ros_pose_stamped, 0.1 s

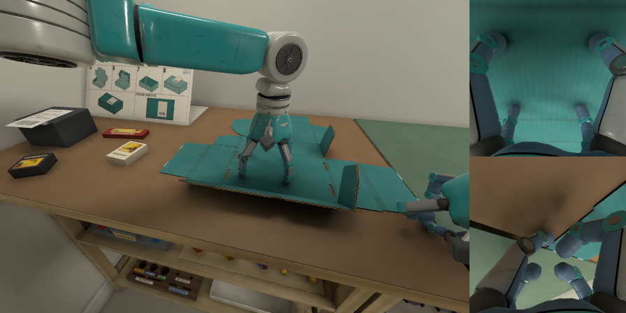R 403 -243 11, 43 0 -90, 90 -1 43, 6, tips 0 0 123, 19 0 91, 0 20 91, -19 0 91. L 493 23 14, 0 0 -100, -70 71 0, 110, tips 0 61 123, 62 0 123, 0 -62 123, -62 0 123. Base. Head 13 34. Camera 160 20 259, 81 18 -56, 22 -98 0
right_pose: {position: {x: 0.4027, y: -0.2426, z: 0.0111}, orientation: {x: 0.693, y: 0.686, z: 0.154, w: 0.156}}
right_gripper: {position: 0.0062}
right_thumb: {thumb_x: 0.0000, thumb_y: 0.0000, thumb_z: 0.1229}
right_index: {index_x: 0.0195, index_y: 0.0000, index_z: 0.0907}
right_middle: {middle_x: 0.0000, middle_y: 0.0196, middle_z: 0.0912}
right_ring: {ring_x: -0.0195, ring_y: 0.0000, ring_z: 0.0906}
left_pose: {position: {x: 0.4930, y: 0.0228, z: 0.0140}, orientation: {x: -0.378, y: 0.926, z: -0.002, w: 0.000}}
left_gripper: {position: 0.1096}
left_thumb: {thumb_x: 0.0000, thumb_y: 0.0613, thumb_z: 0.1229}
left_index: {index_x: 0.0619, index_y: 0.0000, index_z: 0.1230}
left_middle: {middle_x: 0.0000, middle_y: -0.0616, middle_z: 0.1230}
left_ring: {ring_x: -0.0618, ring_y: 0.0000, ring_z: 0.1228}
base: {forward: 0.0000, left: 0.0000, turn_left: 0.000}
head: {pan: 0.220, tilt: 0.599}

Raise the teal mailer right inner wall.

right_pose: {position: {x: 0.4080, y: -0.2435, z: 0.0109}, orientation: {x: 0.694, y: 0.686, z: 0.154, w: 0.155}}
right_gripper: {position: 0.0067}
right_thumb: {thumb_x: 0.0000, thumb_y: 0.0002, thumb_z: 0.1234}
right_index: {index_x: 0.0196, index_y: 0.0000, index_z: 0.0906}
right_middle: {middle_x: 0.0000, middle_y: 0.0193, middle_z: 0.0915}
right_ring: {ring_x: -0.0196, ring_y: 0.0000, ring_z: 0.0906}
left_pose: {position: {x: 0.4914, y: 0.0238, z: -0.0012}, orientation: {x: -0.378, y: 0.926, z: 0.005, w: -0.001}}
left_gripper: {position: 0.1092}
left_thumb: {thumb_x: 0.0000, thumb_y: 0.0611, thumb_z: 0.1229}
left_index: {index_x: 0.0641, index_y: 0.0000, index_z: 0.1236}
left_middle: {middle_x: 0.0000, middle_y: -0.0611, middle_z: 0.1232}
left_ring: {ring_x: -0.0608, ring_y: 0.0000, ring_z: 0.1248}
base: {forward: 0.0001, left: 0.0000, turn_left: 0.000}
